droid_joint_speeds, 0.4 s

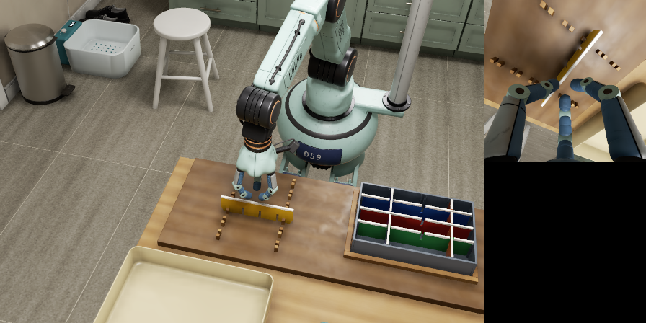R joints 11 17 83 2 69 -18, 501 -99 108, 0 0 -100, 99 11 0, 20, tips 0 -18 146, 15 9 147, -16 9 147. Torso joints 152. Base. Camera 1412 103 1085, -70 -18 -69, -26 97 1

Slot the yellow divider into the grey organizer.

[0.04, 0.03, 0.00, 0.00, -0.03, 0.14, 0.86, 0.000, 0.000, 0.000, 0.000, 0.000, 0.000, 0.000, 0.000, 0.000, 0.000, 0.000, 0.000, 0.000]
